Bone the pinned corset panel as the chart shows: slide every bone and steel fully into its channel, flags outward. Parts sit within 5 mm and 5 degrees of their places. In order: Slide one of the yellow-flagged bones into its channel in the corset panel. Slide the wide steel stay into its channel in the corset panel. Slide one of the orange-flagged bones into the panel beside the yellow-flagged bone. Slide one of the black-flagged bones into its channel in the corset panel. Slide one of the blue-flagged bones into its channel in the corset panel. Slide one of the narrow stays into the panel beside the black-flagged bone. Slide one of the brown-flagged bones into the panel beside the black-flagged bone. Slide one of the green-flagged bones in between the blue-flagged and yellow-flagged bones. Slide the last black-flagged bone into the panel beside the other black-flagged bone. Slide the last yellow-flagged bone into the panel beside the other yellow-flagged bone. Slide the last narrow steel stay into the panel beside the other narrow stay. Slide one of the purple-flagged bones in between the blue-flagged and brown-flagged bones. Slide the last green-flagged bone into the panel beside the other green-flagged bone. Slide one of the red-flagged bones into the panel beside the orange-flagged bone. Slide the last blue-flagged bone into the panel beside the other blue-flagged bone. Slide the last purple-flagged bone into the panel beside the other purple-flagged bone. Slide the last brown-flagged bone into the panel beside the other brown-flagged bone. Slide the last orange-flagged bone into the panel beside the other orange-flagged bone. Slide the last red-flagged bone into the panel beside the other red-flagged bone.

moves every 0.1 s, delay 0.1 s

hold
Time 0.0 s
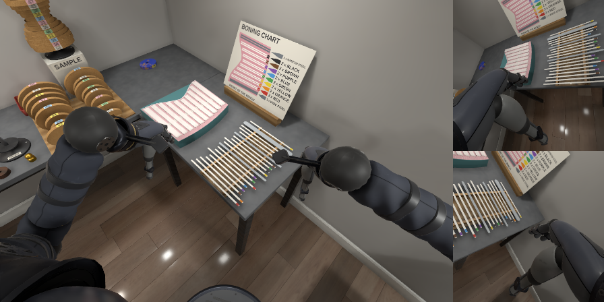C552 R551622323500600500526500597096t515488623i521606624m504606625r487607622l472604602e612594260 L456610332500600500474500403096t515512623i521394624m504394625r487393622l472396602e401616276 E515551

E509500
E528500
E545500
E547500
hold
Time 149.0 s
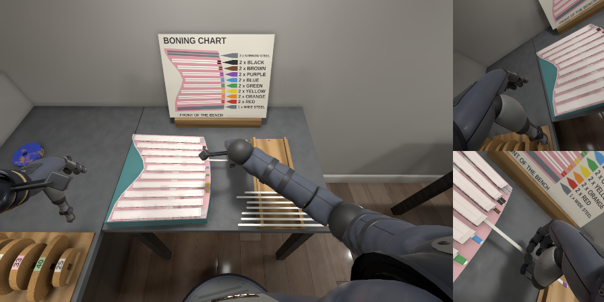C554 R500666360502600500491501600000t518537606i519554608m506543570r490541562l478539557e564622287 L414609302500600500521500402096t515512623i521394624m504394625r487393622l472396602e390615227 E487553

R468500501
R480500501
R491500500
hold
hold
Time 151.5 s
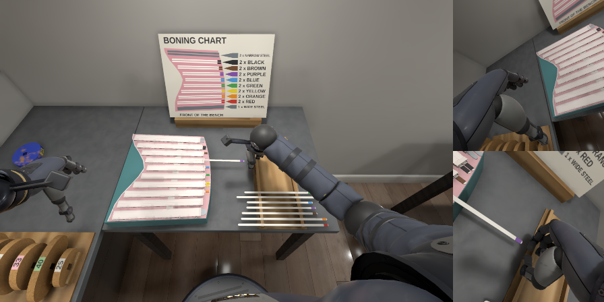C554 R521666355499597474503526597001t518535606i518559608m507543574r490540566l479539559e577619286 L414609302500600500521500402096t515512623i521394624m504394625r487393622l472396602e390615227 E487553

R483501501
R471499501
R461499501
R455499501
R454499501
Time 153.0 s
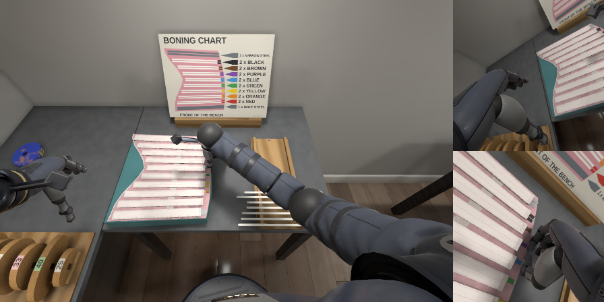C554 R485665357500597475503525597001t518535606i518559607m507543574r490540566l479539559e547618294 L414609302500600500521500402096t515512623i521394624m504394625r487393622l472396602e390615227 E487553

hold
R506497498501500500500i500501501
R515494495503500500500e519503496
R531495489504500500500e534506490
R544497483503500500500
R551501479503500500500
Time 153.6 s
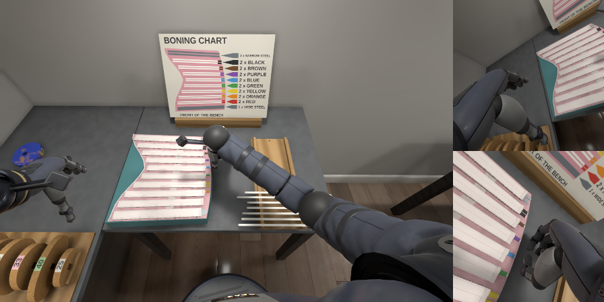C554 R494663354500598479503521598001t518535606i518559608m507543574r490540566l479539559e561621289 L414609302500600500521500402096t515512623i521394624m504394625r487393622l472396602e391615226 E487553

R551503478503499500500
R550504477503499500500
R550504477503500500500
R550505477503500500500
R550506477503500499500e551485471
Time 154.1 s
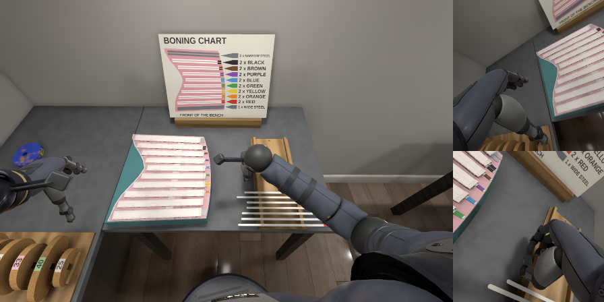C554 R521665341499599485502515599001t518535606i518559608m507543574r490540566l479539559e588621273 L414609302500600500521500402096t515512623i521394624m504394625r487393622l472396602e391615226 E487553

R549508478503500499500
R545510480502500500500
R534510484
R521508490
R510505496
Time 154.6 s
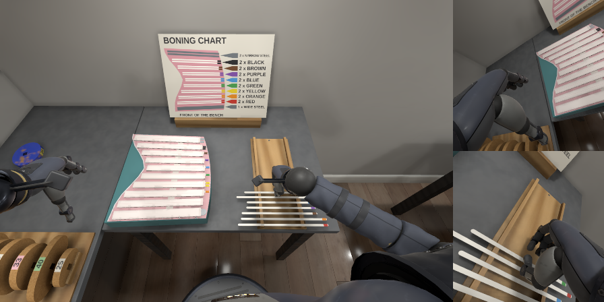C554 R543669332500599489502511599001t518535606i518559608m507543574r490540566l479539559e606612262 L414609302500600500521500402096t515512623i521394624m504394625r487393622l472396602e390615227 E487553

hold
hold
hold
R500505499501499500500
R500510498
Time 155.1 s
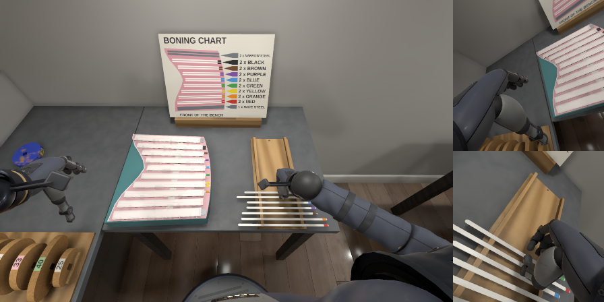C554 R545670331500599490502510599001t518535606i518559608m507543574r490540566l479539559e608611260 L414609302500600500521500402096t515512623i521394624m504394625r487393622l472396602e390615227 E487553

R500510499
R500506500501500500500
R500502502508500500500
R500500503514500500500
R500500502511500500500
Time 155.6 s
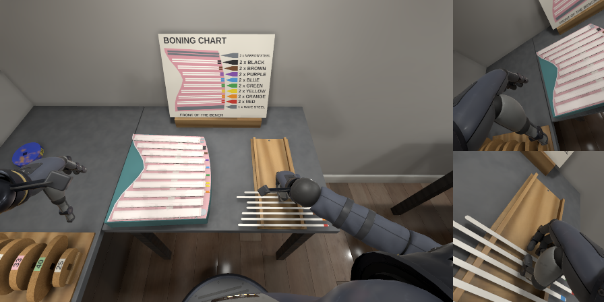C554 R546674331500600498501502600001t518535606i518559608m507543574r490540566l479539559e607612257 L414609302500600500521500402096t515512623i521394624m504394625r487393622l472396602e390615227 E487553

R500500501
hold
hold
Ri500499500
Rt500504501i500495500
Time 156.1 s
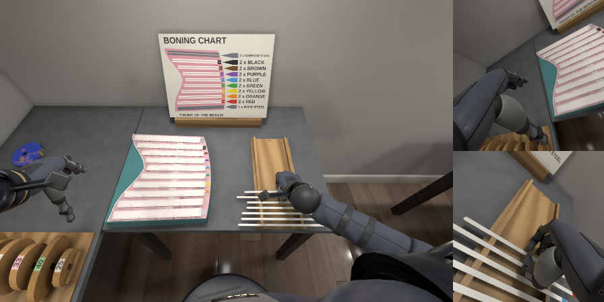C554 R546673332500600504501496600001t517535606i518559608m507543574r490540566l479539559e607612254 L414609302500600500521500402096t515512623i521394624m504394625r487393622l472396602e390615227 E487553

Ri500494500
Ri501494499
Rt500497500i500499499
Rt500499499i500498498m500500499r500501498l500500499
Rm500500498r500500497l500500498
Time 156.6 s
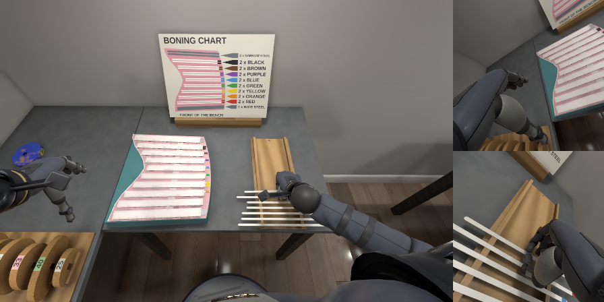C554 R546673332500600504501496600000t517537607i519555608m507543574r490540566l479539559e607612254 L414609302500600500521500402096t515512623i521394624m504394625r487393622l472396602e390615227 E487553

R500498500t500501499i500497499m500500497
R500495500r500500498l500500498
R498487501
R494478502r500501499
R482476507499500500500i500499499m500501499
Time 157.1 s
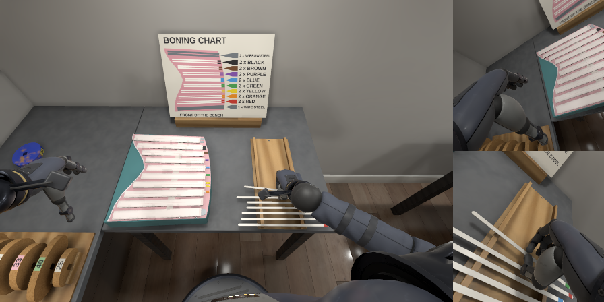C554 R545670332500600504501496600000t517536606i519553608m507543571r490540563l479539556e607612254 L414609302500600500521500402096t515512623i521394624m504394625r487393622l472396602e390615227 E487553

R465480513498500500500e475516524
R455487517498499501500
R453495518498499501500
R462500513
R474500508499500500500
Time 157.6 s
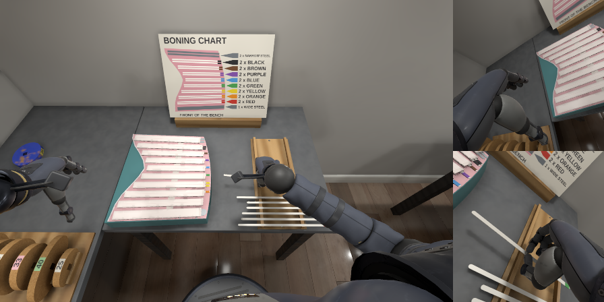C554 R523662340499600501500499600000t517536606i519554608m507544570r490541563l479539556e590622267 L414609302500600500521500402096t515512623i521394624m504394625r487393622l472396602e391615226 E487553

R487500504
R495500502
R500500501
hold
hold
R498500500499496499500
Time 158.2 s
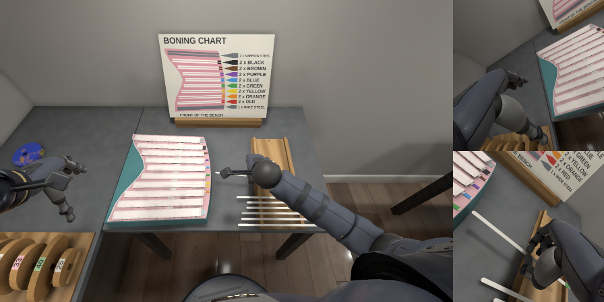C554 R520662341499600501501499600000t517536606i519554608m507544570r490541563l479539556e586623269 L414609302500600500521500402096t515512623i521394624m504394625r487393622l472396602e390615227 E487553

R496501501499490497500
R493502501500490497500
R491502500500495499500
R489503500
R488507500
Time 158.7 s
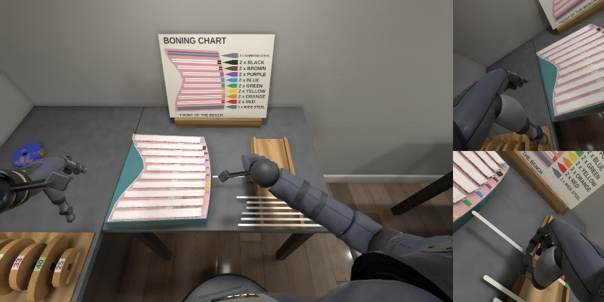C554 R517663342502600500489500599000t517536606i519554608m507544570r490541563l479539556e586622272 L414609302500600500521500402096t515512623i521394624m504394625r487393622l472396602e390615226 E487553

R487507500
R486503500
R480500500e484504507
R472500500
R464501500
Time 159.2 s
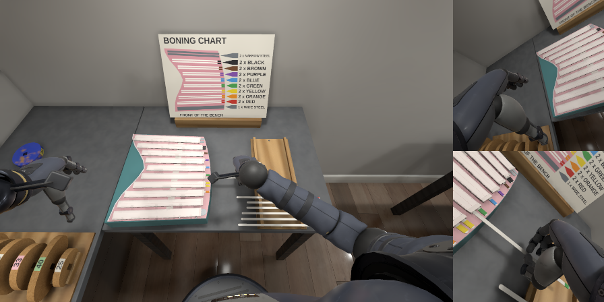C554 R507665342502600500489500599000t517536606i519554608m507544570r490541563l479539556e576625275 L414609302500600500521500402096t515512623i521394624m504394625r487393622l472396602e390615227 E487553

R458500500
R462500500
R473500500
R486500499
R495499500
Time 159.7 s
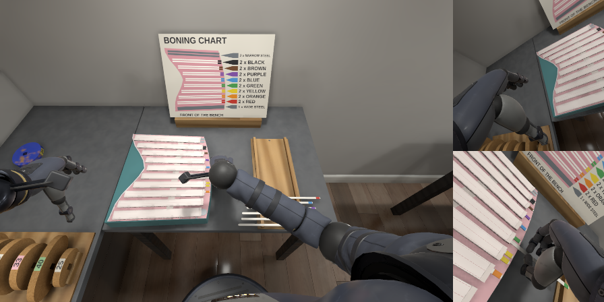C554 R491666342502600500489501599000t517536606i519554608m507544570r490541563l479539556e562627277 L414609302500600500521500402096t515512623i521394624m504394625r487393622l472396602e391615227 E487553

hold
hold
hold
Rt500501500
R501500499t500499500i500501500
Rt500498500i500502500
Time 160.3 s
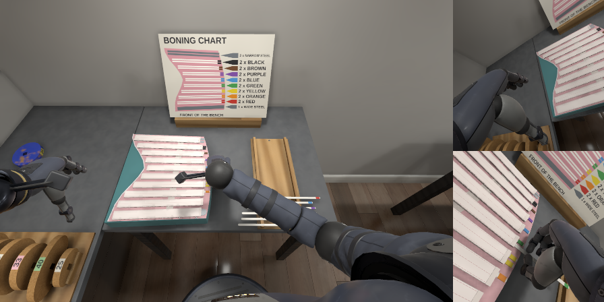C554 R489666342502600500489500599000t517536606i519554608m507544570r490541563l479539556e561627277 L414609302500600500521500402096t515512623i521394624m504394625r487393622l472396602e390615227 E487553

Rt500497500i500503500
hold
Rt500499500i499503500m500500501r500500501l500500501
R503499500t500501500m500500502r500500502l500500502
R507499500m500499503
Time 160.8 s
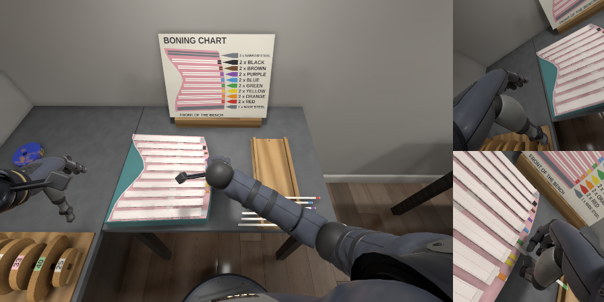C554 R489666342502600500489500599002t517533606i519557607m507544570r490541563l478539556e561627277 L414609302500600500521500402096t515512623i521394624m504394625r487393622l472396602e390615227 E487553

R516497500497501500500i500501500m499500502r500500502l500500502
R526494501492503500500t500501500m499500502e517495505
R535494500489504500500
R541496498489504500500
R544500495489504500500m500500501
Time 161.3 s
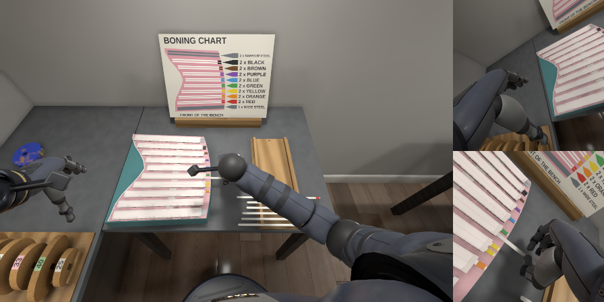C554 R500664342502600490493510599001t517535606i518559608m506544573r490541565l478539559e569626278 L414609302500600500521500402096t515512623i521394624m504394625r487393622l472396602e390615227 E487553

R544501494490504500500
R540502494491504500500
R533502495492504500500
R521504497495502500500
R507507499
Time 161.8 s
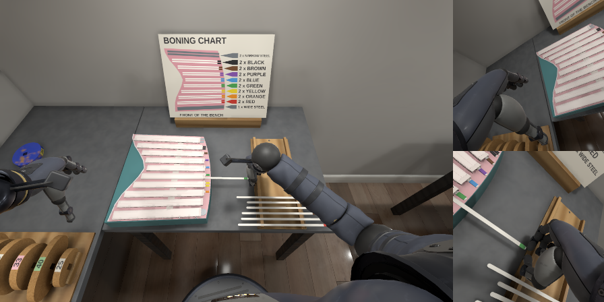C554 R522664338500596473500527596001t517535606i518559608m506544574r490541565l478539559e582623274 L414609302500600500521500402096t515512623i521394624m504394625r487393622l472396602e390615227 E487553

R496506500
R487503500
R476500500
R463499500
R455498500e466505514
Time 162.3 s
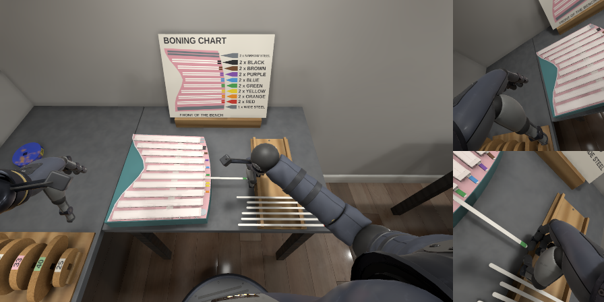C554 R518666337499596471500529596001t517535606i518559608m506544574r490541565l478539559e579624275 L414609302500600500521500402096t515512623i521394624m504394625r487393622l472396602e390615227 E487553

R452498500
R455498500
R460498500e468499512
R469498500e480494516
R479497501e488494514
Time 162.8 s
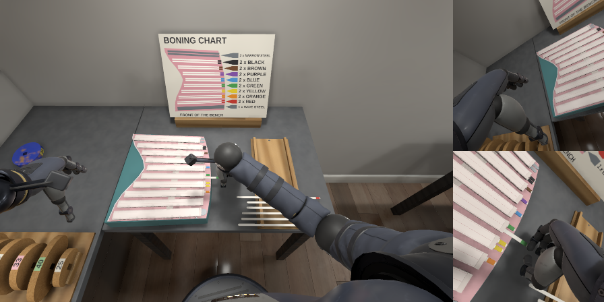C554 R494665338500596471500529596001t517535606i518559608m506544574r490541565l478539559e560625282 L414609302500600500521500402096t515512623i521394624m504394625r487393622l472396602e390615227 E487553

R487497501e492497507
R493498500e494499503
R495499500
R495500500
R496501500
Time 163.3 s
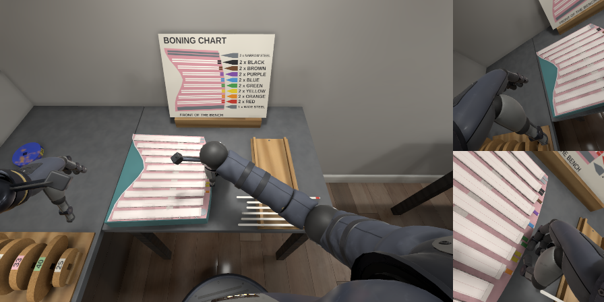C554 R487664338500596471500529596001t517535606i518559608m506544574r490541565l478539559e555623286 L414609302500600500521500402096t515512623i521394624m504394625r487393622l472396602e390615227 E487553

hold
hold
R501500499i500500501
R506497499501500500500
R514494498503501500500
R528495495504501500500
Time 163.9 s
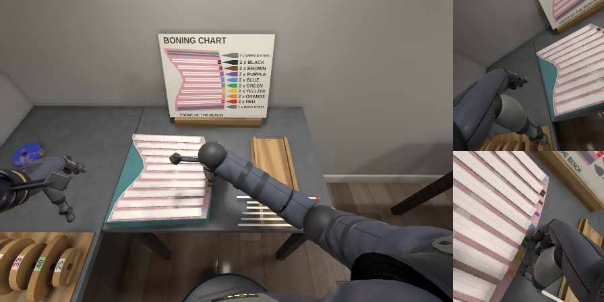C554 R487664338500596472500528596001t517535606i518559608m506544574r490541565l478539559e556624286 L414609302500600500521500402096t515512623i521394624m504394625r487393622l472396602e390615227 E487553

R541497492504500500500
R548501490504500500500
R549503489504500500500
R549504489505500500500e551491479
R549505489505500500500
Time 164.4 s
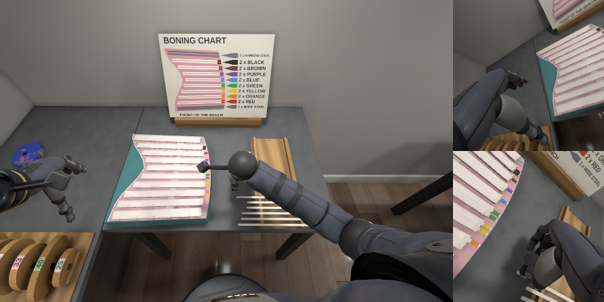C554 R508663334499598480501520598001t517535606i519559608m506544574r490541565l478539559e576624277 L414609302500600500521500402096t515512623i521394624m504394625r487393622l472396602e390615227 E487553

R550506489504500500500
R550506489503500500500
R547508489503500500500
R543510490503500500500
R532510493
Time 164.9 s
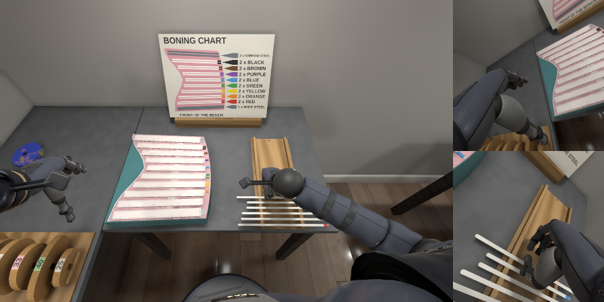C554 R535666328499599488501512599001t517535606i519559608m506544574r490541565l478539559e602615264 L414609302500600500521500402096t515512623i521394624m504394625r487393622l472396602e390615227 E487553

R520508496
R509505499
hold
R500500500
hold
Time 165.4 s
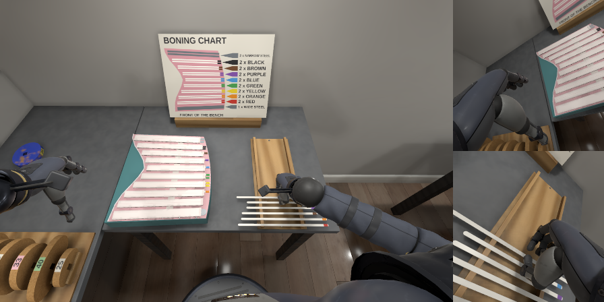C554 R545670326499599489501511599001t517535606i519559608m506544574r490541565l478539559e610609259 L414609302500600500521500402096t515512623i521394624m504394625r487393622l472396602e390615227 E487553

R500500499
R500505499501501499500
R500510498
R500509499
R500506500501500500500
R500503502508500500500
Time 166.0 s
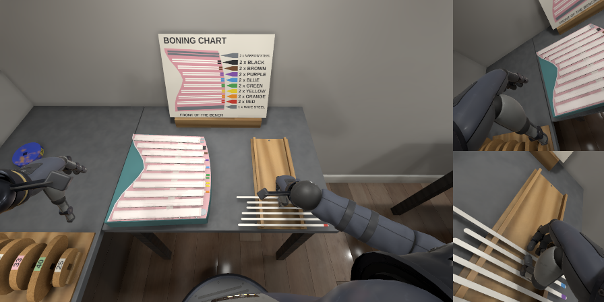C554 R545673326500600490502510599001t517535606i519559608m506544574r490541565l478539559e609610257 L414609302500600500521500402096t515512623i521394624m504394625r487393622l472396602e390615227 E487553

R500500503514500500500e501501487
R500499502511500500500
hold
hold
hold
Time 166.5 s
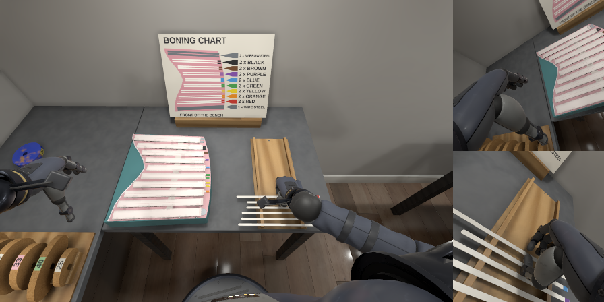C554 R545673327500600504502496600001t517535606i519559608m506544574r490541565l478539559e609611254 L414609302500600500521500402096t515512623i521394624m504394625r487393622l472396602e390615227 E487553

hold
Rt500504500i500494499
hold
hold
Rt500498499i500499499
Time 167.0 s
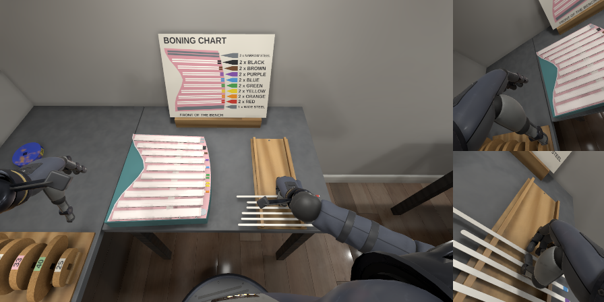C554 R545673327500600504502496600000t517538607i519556608m506543574r490541565l478539559e609611254 L414609302500600500521500402096t515512623i521394624m504394625r487393622l472396602e390615227 E487553

Rt500499499i500498499m500500499r500500499l501500499
R500497500t500500499i500498499m500500497r500500498l501500498
R500492500
R498484500m500500498r499500498l500500498
R493479498
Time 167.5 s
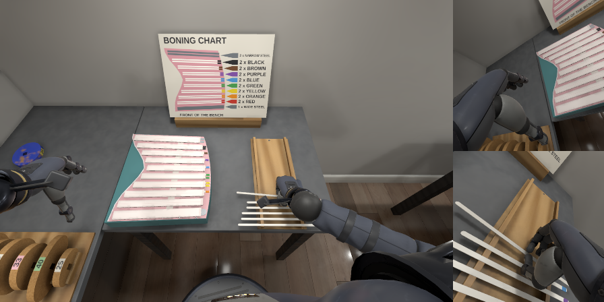C554 R545672327500600504502496600000t517537606i519554608m506544572r491541564l479539558e609610254 L414609302500600500521500402096t515512623i521394624m504394625r487393622l472396602e390615227 E487553

R481479494499499500500m500500499
R469482491498498501500r500500499
R464489490498498501500m500500499
R467496490498497501500e478516507
R476499493498498501500
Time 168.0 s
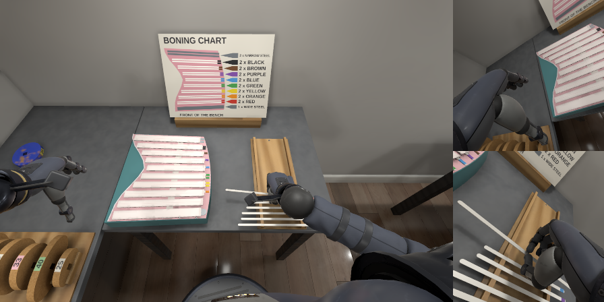C554 R533662324499600502500498600000t517537606i519554608m506544570r490540562l479539556e603615256 L414609302500600500521500402096t515512623i521394624m504394625r487393622l472396602e390615227 E487553

R486500496
R494501498
hold
hold
R497501500502493498500
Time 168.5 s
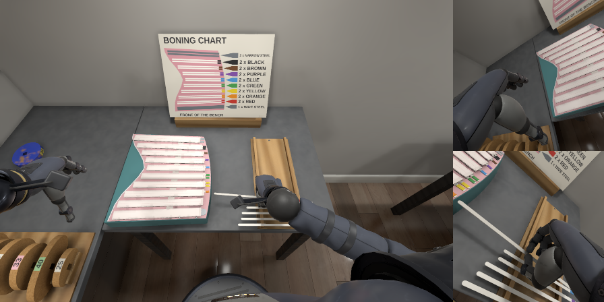C554 R525662321498600501498499600000t517537606i519554608m506544570r490540562l479539556e598619257 L414609302500600500521500402096t515512623i521394624m504394625r487393622l472396602e390615227 E487553

R494502500504487497500
R492502500503491498500
R490502500502497499500
R488505500
R487507500500500500500
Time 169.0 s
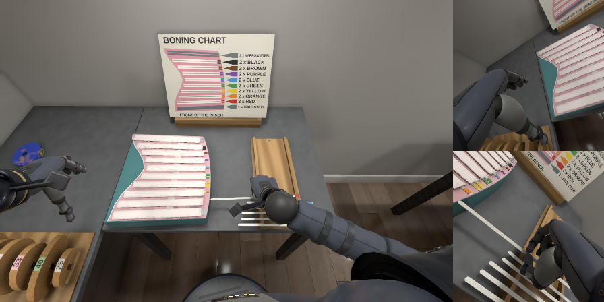C554 R522663322501600505486495599000t517537606i519554608m506544570r490540562l479539556e598619259 L414609302500600500521500402096t515512623i521394624m504394625r487393622l472396602e390615227 E487553

R486505499
R485502499
R477500499499500500500
R470500499498500500500e472512509
R468500499498500500500e470511510
